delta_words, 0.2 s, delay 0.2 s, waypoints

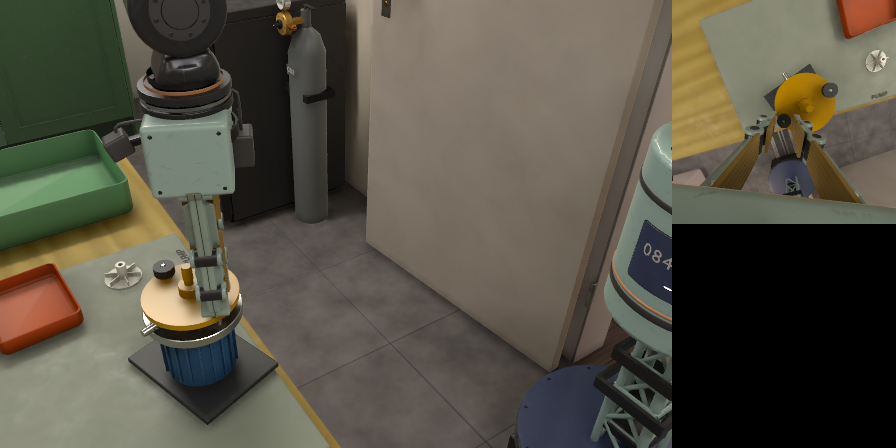R -148 487 572, 0 100 0, -13 0 99, 32. Camera 671, 0 57 82, 100 0 0

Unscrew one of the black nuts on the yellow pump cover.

R down 1 cw 31
